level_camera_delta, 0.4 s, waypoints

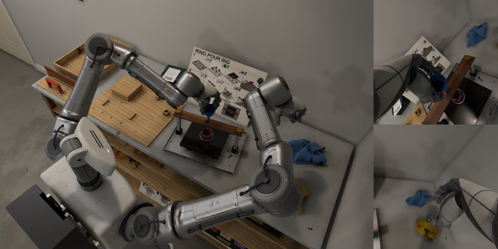R 373 801 687, 0 100 0, 96 0 29, 46, tips 14 20 134, 25 82 136, 7 82 135, -11 44 71. L 95 888 827, -1 100 2, -76 1 -65, 47, tips 13 -18 134, 26 -81 136, 7 -81 135, -11 -47 60. Base. Camera 2002, 0 77 64, 100 0 0

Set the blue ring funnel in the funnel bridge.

R499499501500501499500t500500500i500500500m500499500r500499500 L499507501500500499486t502472494i498515497m500512497r500501500 B500500500
